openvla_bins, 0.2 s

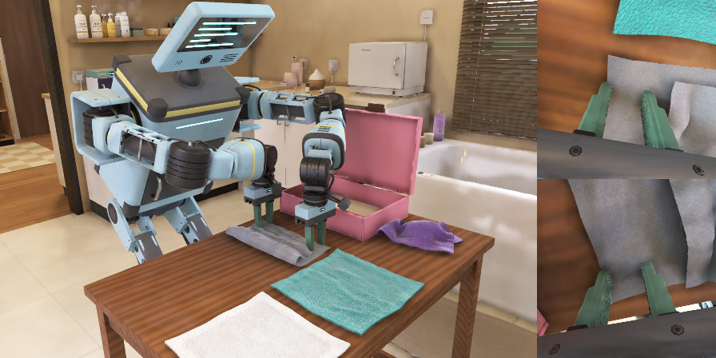R -14 131 1379, 2 95 31, -75 22 -63, 32. L 128 175 1230, 3 95 32, -75 24 -62, 32. Base. Camera 1287, -3 -95 -31

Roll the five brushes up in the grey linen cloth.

128 128 128 128 128 128 74 128 129 129 128 128 129 73 128 128 128
